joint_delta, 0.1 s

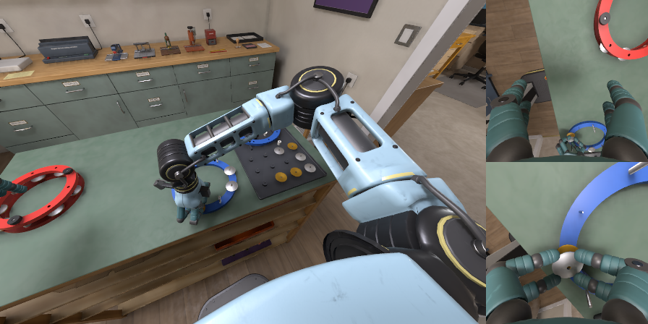R joints 102 19 -108 108 -84 73 -58, 382 -7 25, 0 0 -100, 82 -57 0, 16, tips 19 -16 109, 19 16 108, -19 16 109, -19 -16 108. L joints 125 70 -107 104 -75 102 22, 437 343 199, 0 0 -100, 98 -21 0, 112, tips 19 66 131, 19 -66 131, -19 -66 131, -19 66 131. Torso joints 679. Base. Head -26 49. Camera 123 -33 496, 59 -29 -76, -44 -90 0

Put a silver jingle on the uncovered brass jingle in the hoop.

R492498492500490492503485t500502499i500497498m500496497r500503498 B500500500
